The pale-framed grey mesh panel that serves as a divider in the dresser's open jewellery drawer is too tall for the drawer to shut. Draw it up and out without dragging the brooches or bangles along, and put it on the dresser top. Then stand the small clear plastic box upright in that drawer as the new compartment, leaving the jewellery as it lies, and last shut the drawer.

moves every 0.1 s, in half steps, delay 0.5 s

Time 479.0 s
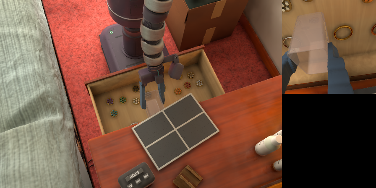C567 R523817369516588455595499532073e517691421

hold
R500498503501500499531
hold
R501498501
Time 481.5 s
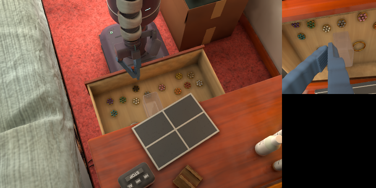C567 R492798393505594467594506532000e493667433

R405518546510502504500
R414544533506502500500
R430568515501502496500
R450586499498502493500
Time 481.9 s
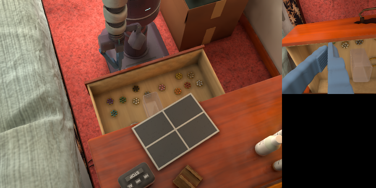C567 R468797407494597478594513532000e476663438

R461594489495502490500
R472594489494500489500
R476586484492500488500
R484564488492500491500
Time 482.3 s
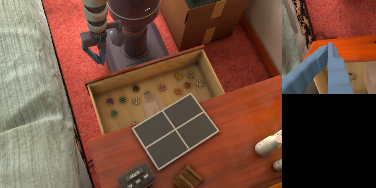C567 R450807414495598482594510532000e457671438

R491538492494500492500
R494514495
R496502499
hold
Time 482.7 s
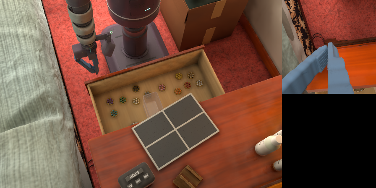C567 R443828411504598480595502532000e441692433

hold
hold
R500498500
R500496500
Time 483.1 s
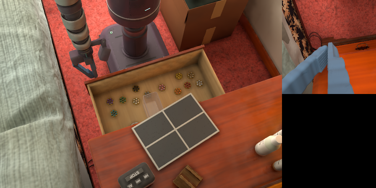C567 R442833410508597478595499532000e435698434

R500496500
hold
hold
hold
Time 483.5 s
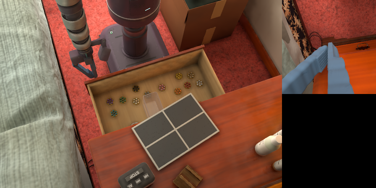C567 R441833410508597478595500532000e435698434

R505496491
R509498481e493506502
R512498478e495508503
R510496477497500500500e493506502
R510494471e488510513
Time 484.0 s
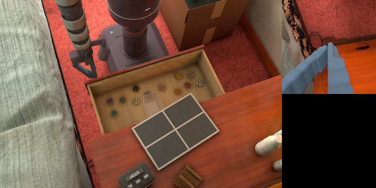C567 R441833410508597478595500532000e435698434

R514494469496502499500e493510510
R519490461491502498500e513500485
R529482437481500494500
R541472416473500492500
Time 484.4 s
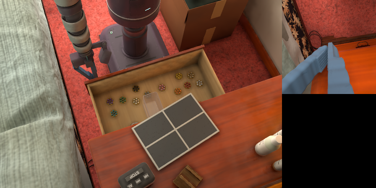C567 R443833406508597478595499532000e434699435

R550466402467500492500
R552462399465500491500
R551462401464500489500
R550460402465498488500
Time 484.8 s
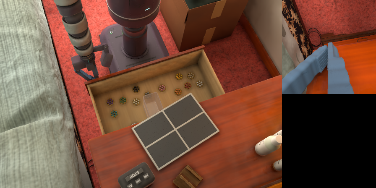C567 R446833399509596473595499531000e435700434

R548462404465498488500
R551462401465500488500
R551466401470500492500
R547470400478498494500
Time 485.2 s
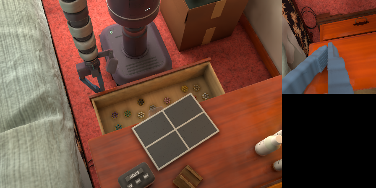C567 R454829383514589457595500531000e441700428

R540478404487498496500
R535484413491500498500
R528488426
R522490445
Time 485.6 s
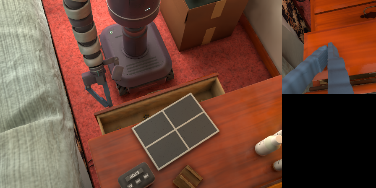C567 R464823363521575437595499530000e445706425

R519492455
R516490461
R515490465
R514490469
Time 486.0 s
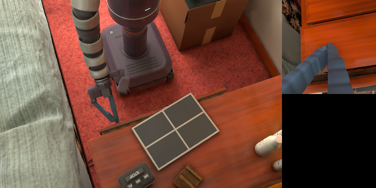C567 R472820343523568430595499531000e455710415

R513490474
hold
hold
R504490496
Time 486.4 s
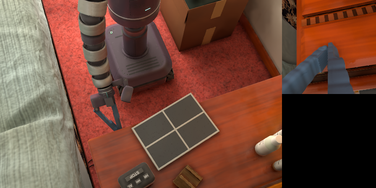C567 R475820336523568430595499531000e458711412

R498486511496500499540
R487480545497500500540
R478476579500500500540
R475470591500498497540
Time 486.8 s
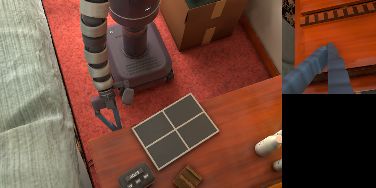C567 R476820334523568430595499531000e459711411

R475470588500498497533
R480474568
R491484543
R497492521
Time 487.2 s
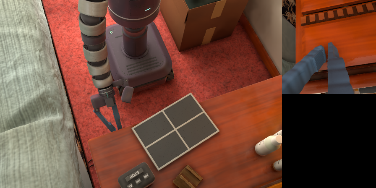C567 R474817339523567429595500531026e455707416

hold
hold
R502496504
R502496504
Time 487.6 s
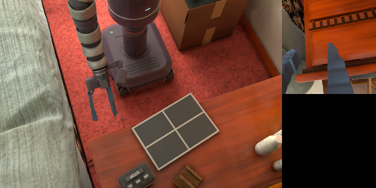C567 R468812355523566429595500530069e447702425

hold
R502496504
R502496504
hold
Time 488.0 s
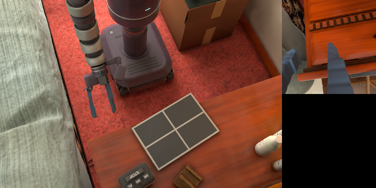C567 R468811356524566429595499531069e447701425

hold
hold
hold
hold
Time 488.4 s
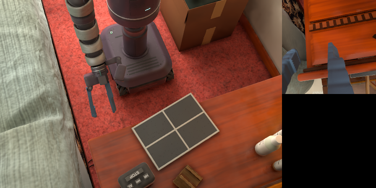C567 R468811357524566429595499531069e447701425

hold
hold
hold
hold
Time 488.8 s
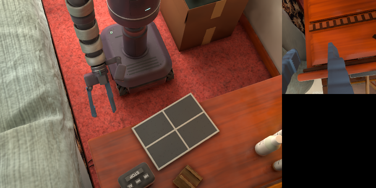C567 R468811357524566429595499531069e447701425

hold
hold
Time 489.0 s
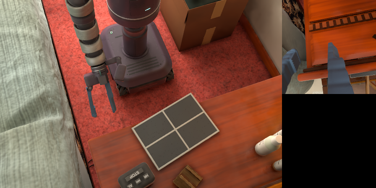C567 R468811357524566429595499531069e447701425

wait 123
Re491504508
done
